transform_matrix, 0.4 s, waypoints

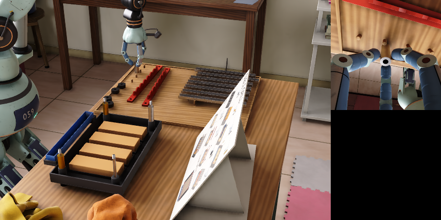R 309 366 835, 1 0 -100, -26 -97 0, 22, tips 0 -19 146, 16 10 147, -16 10 147. Base. Camera 1010 -1247 1585, -30 82 -48, 94 33 -1
matrix: 0.966 -0.259 0.005 0.309 -0.259 -0.966 -0.001 0.366 0.006 0.000 -1.000 0.835; gripper: 0.022; thumb: 0.000 -0.019 0.146; index: 0.016 0.010 0.147; middle: -0.016 0.010 0.147
base: 0.000 0.000 0.000

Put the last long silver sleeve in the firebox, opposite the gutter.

matrix: 0.966 -0.259 0.005 0.309 -0.259 -0.966 -0.001 0.366 0.006 0.000 -1.000 0.836; gripper: 0.000; thumb: 0.000 -0.012 0.147; index: 0.010 0.006 0.147; middle: -0.009 0.006 0.147
